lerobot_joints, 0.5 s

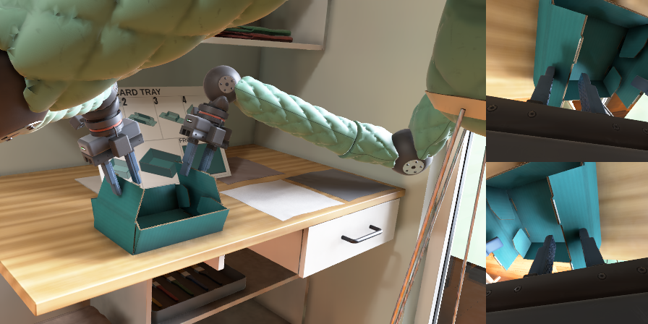R joints 28 15 -47 103 42 -92 62, 665 88 921, 4 34 -94, -11 -93 -34, 37. L joints 42 53 -61 105 76 -73 36, 685 255 920, -4 -34 -94, -11 -93 34, 36. Torso joints 884. Base. Camera -84 812 1221, 62 -74 -25, -75 -65 7
{"right_j1.pos": 28.1, "right_j2.pos": 15.0, "right_j3.pos": -47.2, "right_j4.pos": 103.3, "right_j5.pos": 41.7, "right_j6.pos": -92.2, "right_j7.pos": 61.5, "right_grip.pos": 33, "left_j1.pos": 41.5, "left_j2.pos": 53.1, "left_j3.pos": -61.4, "left_j4.pos": 104.9, "left_j5.pos": 76.2, "left_j6.pos": -72.7, "left_j7.pos": 36.2, "left_grip.pos": 33, "t1.pos": 884.3, "forward.pos": 0.0, "left.pos": 0.0, "turn_left.pos": 0.0}

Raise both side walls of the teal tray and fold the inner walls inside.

{"right_j1.pos": 28.2, "right_j2.pos": 13.5, "right_j3.pos": -48.1, "right_j4.pos": 101.1, "right_j5.pos": 40.6, "right_j6.pos": -90.8, "right_j7.pos": 61.4, "right_grip.pos": 33, "left_j1.pos": 41.0, "left_j2.pos": 51.1, "left_j3.pos": -62.1, "left_j4.pos": 104.7, "left_j5.pos": 74.4, "left_j6.pos": -72.3, "left_j7.pos": 37.8, "left_grip.pos": 33, "t1.pos": 884.1, "forward.pos": 0.0, "left.pos": 0.0, "turn_left.pos": 0.0}
